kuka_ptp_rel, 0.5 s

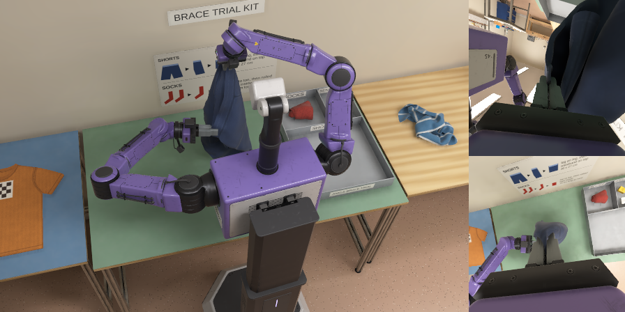R joints 155 12 71 81 97 107 33, 443 11 606, 42 1 -91, -8 -100 -5, 8. L joints 79 65 84 112 12 -67 -78, 400 74 326, -26 -96 -6, 96 -25 -11, 7. Torso joints 836. Base. Camera -767 381 1770, 57 -19 -80, -30 -95 1

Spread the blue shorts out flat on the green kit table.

R: PTP_REL {A1 -1.74, A2 1.70, A3 -1.70, A4 -1.27, A5 -0.89, A6 -2.05, A7 7.59}
R: GRIP(8.5)
L: PTP_REL {A1 8.06, A2 5.86, A3 -2.29, A4 12.43, A5 -5.63, A6 11.48, A7 17.30}
L: GRIP(4.3)
